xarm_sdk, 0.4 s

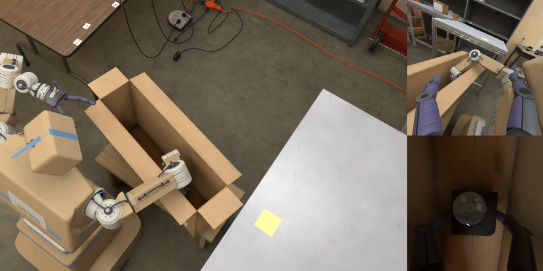R 424 -322 404, -6 -11 -99, -97 26 3, 75, tips 0 -48 146, 0 43 146. L 291 12 1007, 18 -95 -27, -89 -27 37, 126, tips 0 75 146, 0 -74 147. Camera -148 -763 2411, 40 23 -89, 57 -82 5
right.set_servo_cartesian([424.1, -322.4, 403.6, 178.5, -6.8, -104.7])
right.set_gripper_position(505)
right.move_thumb(0.0, -48.2, 146.0)
right.move_index(0.0, 43.3, 146.2)
left.set_servo_cartesian([290.9, 12.1, 1007.3, 125.7, -62.8, -21.8])
left.set_gripper_position(850)
left.move_thumb(0.0, 74.6, 146.0)
left.move_index(0.0, -74.1, 146.5)

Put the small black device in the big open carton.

right.set_servo_cartesian([426.1, -321.9, 399.0, 178.5, -6.8, -104.7])
right.set_gripper_position(404)
right.move_thumb(0.0, -14.2, 139.9)
right.move_index(0.0, -3.8, 131.3)
left.set_servo_cartesian([290.6, 12.3, 1007.3, 125.7, -62.8, -21.8])
